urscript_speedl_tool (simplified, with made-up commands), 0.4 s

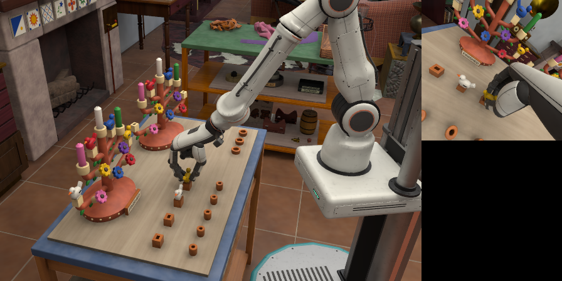R -54 813 1112, -1 100 0, -97 -1 26, 13, tips 22 50 176, 33 84 178, 8 84 177, -14 58 83, -31 58 75. Base. Camera 879, 1 52 85, 100 -3 0

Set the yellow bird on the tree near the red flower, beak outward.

speedl(in_tool([0.001, 0.000, -0.107, 0.00, 0.00, 0.00]), a=5)
rq_move(255)
set_thumb([0.000, 0.000, 0.000])
set_index([0.000, 0.000, 0.000])
set_middle([0.000, 0.000, 0.000])
set_ring([0.001, 0.005, -0.005])
set_little([-0.001, 0.002, -0.005])
set_base([0.000, 0.000, 0.000])
